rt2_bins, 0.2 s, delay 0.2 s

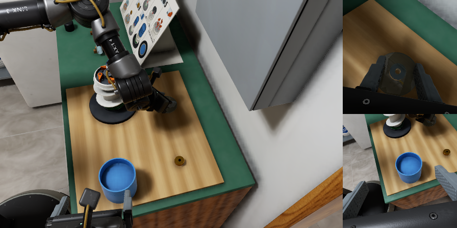R 453 -133 280, 2 76 -65, 100 0 3, 110. L 653 292 44, 55 45 -71, 63 -78 0, 46. Camera 542 -329 837, 12 57 -81, 99 -12 6

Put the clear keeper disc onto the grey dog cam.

0 128 128 128 128 128 128 0 128 128 127 128 128 128 148
